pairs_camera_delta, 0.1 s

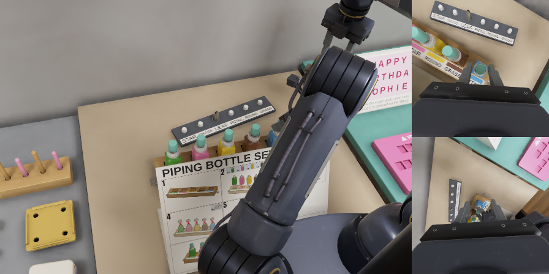R 342 -220 1009, -6 63 78, 73 56 -39, 47. L 217 -41 1090, -38 24 90, 75 -48 45, 37. Base. Camera 951, 5 -63 -78

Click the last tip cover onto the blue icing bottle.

R: position x=+0 y=+0 z=+0 | L: position x=+1 y=-8 z=-9 rotation rx=-0.1 ry=+0.0 rz=+0.0 grip=+40 | base forward=+0 left=+0 turn_left=+0.0
